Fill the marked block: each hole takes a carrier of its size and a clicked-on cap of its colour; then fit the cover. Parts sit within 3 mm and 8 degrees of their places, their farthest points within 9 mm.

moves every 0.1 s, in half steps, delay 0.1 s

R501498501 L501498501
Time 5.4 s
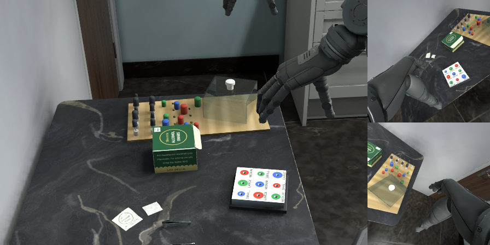C533 R530640589500600500401500514096t515488623i521606624m504606625r487607622l472604602e594624647 L539639465500600500599500486096t515512623i521394624m504394625r487393622l472396602e593642411

B500500495
B500500482
L503496503 B500500465
R504498504 B500500450
B500500439
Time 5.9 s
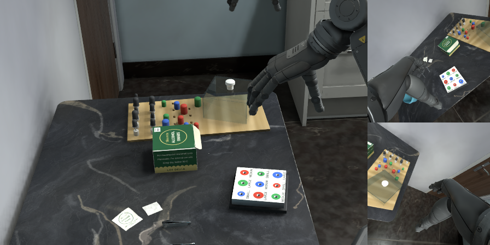C533 R535640599500600500402500521096t515488623i521606624m504606625r487607622l472604602e600624650 L535639474500600500598500479096t515512623i521394624m504394625r487393622l472396602e587642415

B500500435
B500500436
B500500443
B500500452
B500500468
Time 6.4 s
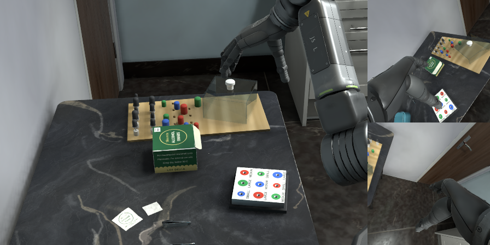C533 R553640627500600500410500543096t515488623i521606624m504606625r487607622l472604602e629624662 L525639506500600500590500457096t515512623i521394624m504394625r487393622l472396602e561642436

B500500484
hold
hold
hold
hold
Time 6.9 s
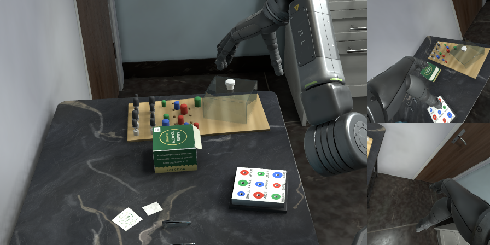C533 R557640632500600500412500547096t515488623i521606624m504606625r487607622l472604602e637624664 L524639512500600500589500454096t515512623i521394624m504394625r487393622l472396602e556642443

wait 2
Li501500500r500516501l500505502
Li502500500m501500500r500543492l502529507
Li502500500m502500500r502562465l506558491
Lr503548448l507558463
Ll505533455
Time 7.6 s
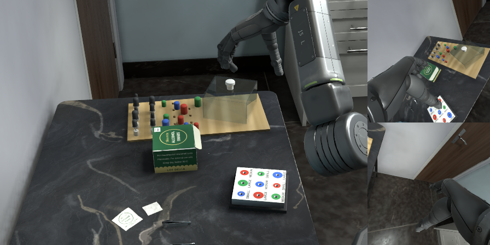C533 R557640632500600500412500547096t515488623i521606624m504606625r487607622l472604602e637624664 L524639512500600500589500454096t515512623i523395624m505394625r488438612l474428608e556642443

Ll501507467
Ll500500489
Lt500499500i501505501m500502500r500499495l500500495
L493498513500490500500t500493501i501510501m500507500
L479498528500480503500t500489501i500514501m500512500
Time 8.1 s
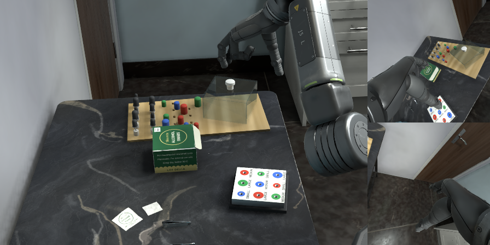C533 R557640632500600500412500547096t515488623i521606624m504606625r487607622l472604602e637624664 L524639512500600500589500454096t515512623i523396625m506394625r490460569l479462562e556642443

L457500551500472503500t500486501i500512500m500512500
L440500570500470503500t500487500i500511500m500512500
L429504586499470501500t500488500i500511500m500512500
L425506590500470503500t500487500i500512500m500512500e461460584
L424512591500470503500t500487500i500512500m500512500e463464589
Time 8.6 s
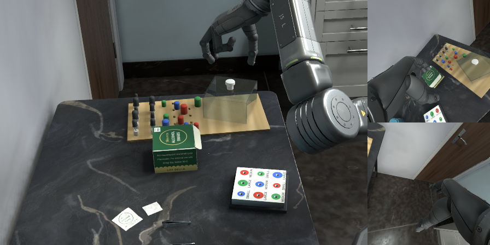C533 R557640632500600500412500547096t515488623i521606624m504606625r487607622l472604602e637624664 L512639525499600500596501474065t515494624i524416626m506412625r490459566l478461560e548635455

L424512588501470504500t500489500i500512500m500512500e466470595
L424518588500470503500t500490500i500512500m500512500e466478604
L422524590500470503500t500491500i500506500m500512500e470484608
L424530588501470504500t500491500i500505500m500505500e472490614
L427536585501470504500t500497500m500504500e478500614
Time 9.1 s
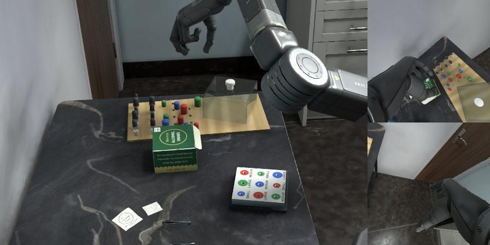C533 R557640632500600500412500547096t515488623i521606624m504606625r487607622l472604602e637624664 L492644548498600499600501499030t515477624i524433626m506431625r490459566l478461560e540628479

L431546579501470504500i500501500m500501500
L438556572500470503500t500497499i500503499m500504499l501500499
L456556550501470504500t500499500i500500499m501501500l501500500
L475548529501470504500t500498500i500501500m500501500
L491528508500478503500i500499500m500499500
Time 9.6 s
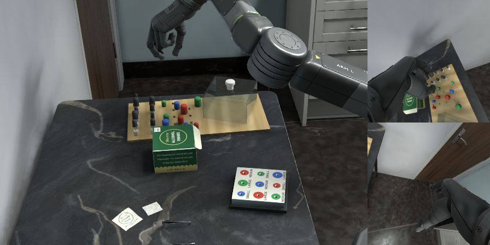C533 R557640632500600500412500547096t515488623i521606624m504606625r487607622l472604602e637624664 L476656566497600498597503525020t515471624i524437625m506436625r490459566l479461559e536631504

L499510501
hold
hold
hold
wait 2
L503496497
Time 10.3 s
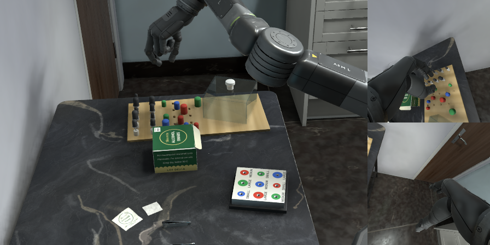C533 R558640632500600500412500547096t515488623i521606624m504606625r487607622l472604602e637624664 L474660568496600498594505534021t515471624i524436625m506435625r490459566l479461560e536632508

L504496496
hold
hold
hold
L511506498500502500500
L521520496500506500500
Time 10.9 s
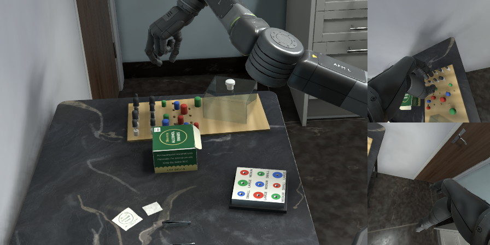C533 R558640632500600500412500547096t515488623i521606624m504606625r487607622l472604602e637624664 L475660567496600498594505534021t515471624i524436625m506435625r490459566l479461560e536632507

L527548497500508500500e490518469
L526572495500508500500e488526467
L520586498500508500500
L514586498500506500500
L507568499500506500500
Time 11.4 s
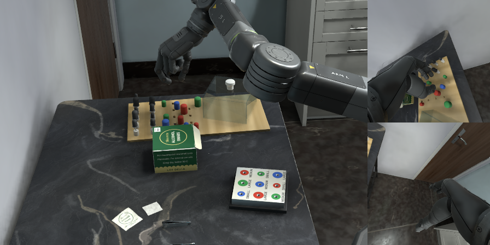C533 R558640632500600500412500547096t515488623i521606624m504606625r487607622l472604602e637624664 L480675567495600498596505528021t515471624i524436625m506435625r490459566l479461560e533637500

L504546499501508499500
L501520499
hold
L501498499
hold
hold
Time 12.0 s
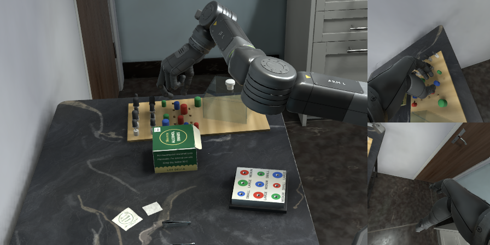C533 R558640632500600500412500547096t515488623i521606624m504606625r487607622l472604602e637624664 L481684567496600499597504524021t515471624i524436625m506435625r490459566l479461560e532643497

L501508499
L501520499
L501530499
L501532499t500497500i500501500m500502500
L501526499t500495500i500503500m500504500
L501516499m500504500
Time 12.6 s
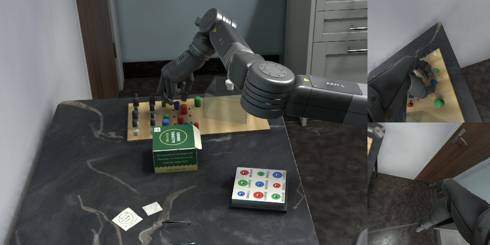C533 R557640632500600500412500547096t515488623i521606624m504606625r487607622l472604602e637624664 L480689567496600499597504524020t515470624i524436625m506436625r490459566l479461560e531645497

Lt500496500i500504500m500504500
Lt500496500i500504500m500504500
Lt500496500i500504500m500504500
Lt500501500i500504500m500505500
Lt500497499i499501500m500501500
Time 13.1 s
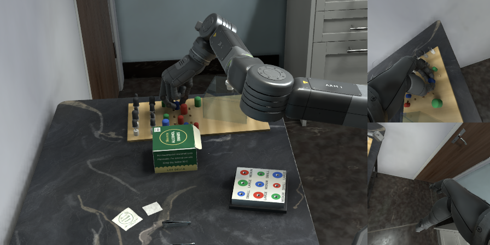C533 R558640632500600500412500547096t515488623i521606624m504606625r487607622l472604602e637624664 L480692567496600499597504524009t515465625i524441625m506441625r490459566l479461560e531647496

L501496499t500492497i499502499m500502498r500500498l500499498
L500482497t501486495i499503498m500503497r500500497l500500497e503488503
L493466490t501488496
L475450471i499505498m500505498r500500497l501500497
L455444446r500500497
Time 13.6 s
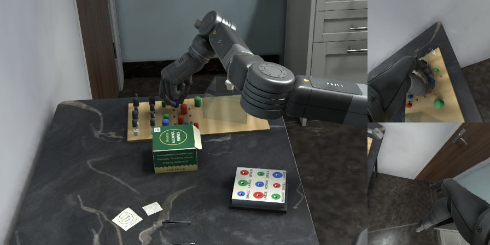C533 R557640632500600500412500547096t515488623i521606624m504606625r487607622l472604602e637624664 L480689566496600499597504524007t515463624i524441625m506442625r490460563l479461557e531645496

L437448424l501499498
L429460413r500500497l500500498e504496463
L425474409e505500462
L429482413r500499497l500500498e502502473
L443490430
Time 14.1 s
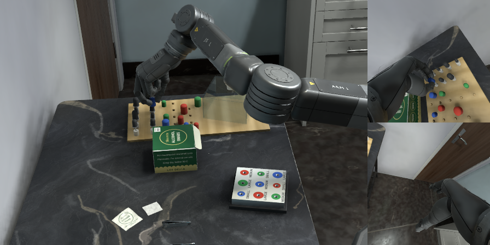C533 R557640632500600500412500547096t515488623i521606624m504606625r487607622l472604602e637624664 L464679548496600499597504524007t515463624i524441625m506442625r491460559l479461554e532642487

L459492451500500503500
L482498475r499499498l500499499
L495498491
hold
Lr500499499l500499499
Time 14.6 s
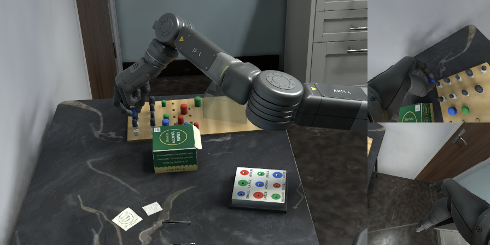C533 R557640632500600500412500547096t515488623i521606624m504606625r487607622l472604602e637624664 L455678538496600499597505524007t515463624i524441625m506442625r490458556l479459552e533644484

hold
hold
hold
hold
L503496503
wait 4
L503500497
L503504497
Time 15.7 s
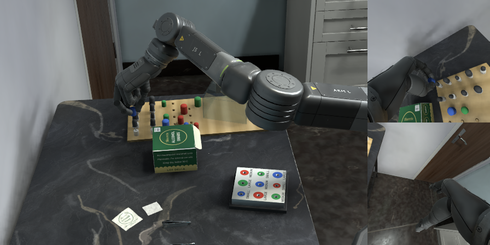C533 R557640632500600500412500547096t515488623i521606624m504606625r487607622l472604602e637624664 L455677538495600499597505524007t515463624i524441625m506442625r490457556l478458551e533644484

L503508497t500491498
L503508500
L503506500
L503506500
L503508500
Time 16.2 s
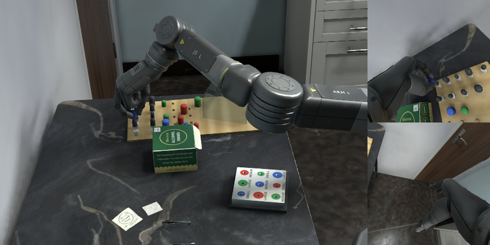C533 R557640632500600500412500547096t515488623i521606624m504606625r487607622l472604602e637624664 L455680538495600499597505524007t515463624i524441625m506442625r490457556l478458551e533645483

L503510500
L503510500
L503508500
L503508500
L503506500
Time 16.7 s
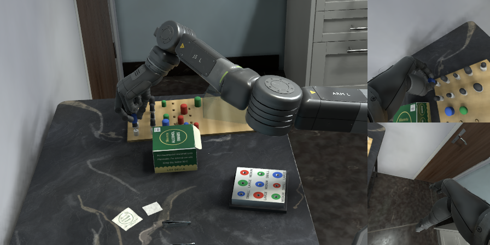C533 R557640632500600500412500547096t515488623i521606624m504606625r487607622l472604602e637624664 L455682538495600499597505524007t515463624i524441625m506442625r490457556l478458551e532646483

L503506500
L503504500
hold
L501500499t501493498i499504499m500504499
L501500499t500498499i500501499m500501499
